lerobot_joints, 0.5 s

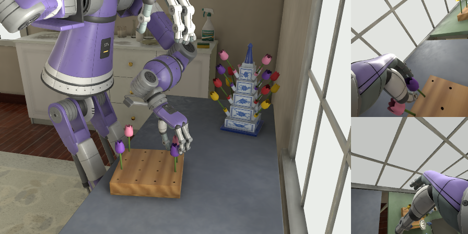R joints 105 64 -53 84 -115 92 -154, 538 -430 526, 0 0 -100, 97 -26 0, 96, tips 15 -12 123, 21 106 124, 4 106 125, -13 107 122. L joints 65 1 -92 89 1 -81 86, 418 -157 127, 17 -3 -99, -97 17 -17, 37, tips 15 -21 124, 24 -73 126, 6 -73 126, -10 -40 66. Torso joints 495. Base. Camera 836 -944 622, -43 81 -40, 88 47 1
{"right_j1.pos": 104.8, "right_j2.pos": 63.8, "right_j3.pos": -52.6, "right_j4.pos": 83.7, "right_j5.pos": -114.9, "right_j6.pos": 92.4, "right_j7.pos": -153.8, "right_grip.pos": 100, "right_thumb_x.pos": 14.9, "right_thumb_y.pos": -12.0, "right_thumb_z.pos": 123.1, "right_index_x.pos": 21.1, "right_index_y.pos": 105.6, "right_index_z.pos": 124.2, "right_middle_x.pos": 3.9, "right_middle_y.pos": 106.3, "right_middle_z.pos": 125.3, "right_ring_x.pos": -12.5, "right_ring_y.pos": 106.7, "right_ring_z.pos": 121.6, "left_j1.pos": 64.5, "left_j2.pos": 0.8, "left_j3.pos": -92.4, "left_j4.pos": 89.4, "left_j5.pos": 0.8, "left_j6.pos": -81.4, "left_j7.pos": 85.6, "left_grip.pos": 39, "left_thumb_x.pos": 14.8, "left_thumb_y.pos": -21.0, "left_thumb_z.pos": 124.0, "left_index_x.pos": 23.8, "left_index_y.pos": -73.0, "left_index_z.pos": 125.5, "left_middle_x.pos": 6.4, "left_middle_y.pos": -72.9, "left_middle_z.pos": 125.5, "left_ring_x.pos": -9.9, "left_ring_y.pos": -40.3, "left_ring_z.pos": 65.7, "t1.pos": 495.2, "forward.pos": 0.0, "left.pos": 0.0, "turn_left.pos": 0.0}

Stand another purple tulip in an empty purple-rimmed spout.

{"right_j1.pos": 104.8, "right_j2.pos": 63.8, "right_j3.pos": -52.6, "right_j4.pos": 83.7, "right_j5.pos": -114.9, "right_j6.pos": 92.3, "right_j7.pos": -153.8, "right_grip.pos": 100, "right_thumb_x.pos": 14.9, "right_thumb_y.pos": -12.0, "right_thumb_z.pos": 123.1, "right_index_x.pos": 21.1, "right_index_y.pos": 105.6, "right_index_z.pos": 124.2, "right_middle_x.pos": 3.9, "right_middle_y.pos": 106.3, "right_middle_z.pos": 125.3, "right_ring_x.pos": -12.6, "right_ring_y.pos": 106.7, "right_ring_z.pos": 121.6, "left_j1.pos": 64.6, "left_j2.pos": 0.9, "left_j3.pos": -92.4, "left_j4.pos": 89.5, "left_j5.pos": 0.8, "left_j6.pos": -81.4, "left_j7.pos": 85.6, "left_grip.pos": 20, "left_thumb_x.pos": 14.9, "left_thumb_y.pos": -29.5, "left_thumb_z.pos": 124.6, "left_index_x.pos": 23.9, "left_index_y.pos": -63.3, "left_index_z.pos": 125.5, "left_middle_x.pos": 6.4, "left_middle_y.pos": -63.6, "left_middle_z.pos": 125.5, "left_ring_x.pos": -9.9, "left_ring_y.pos": -40.3, "left_ring_z.pos": 66.7, "t1.pos": 495.2, "forward.pos": 0.0, "left.pos": -0.1, "turn_left.pos": 0.0}
